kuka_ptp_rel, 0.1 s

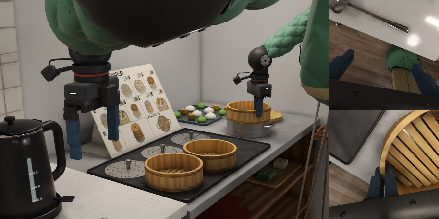R joints 33 91 -75 124 64 -56 0, 423 -545 99, 0 0 -100, 66 -75 0, 5. L joints 40 83 -57 136 74 -82 52, 481 407 265, 0 0 -100, 0 -100 0, 110. Torso joints 945. Base. Camera 2 1055 529, 44 -86 -25, -89 -45 -1

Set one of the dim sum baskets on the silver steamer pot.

R: PTP_REL {A1 0.00, A2 -0.05, A3 0.01, A4 -0.09, A5 0.17, A6 -0.04, A7 -0.12}
R: GRIP(21.8)
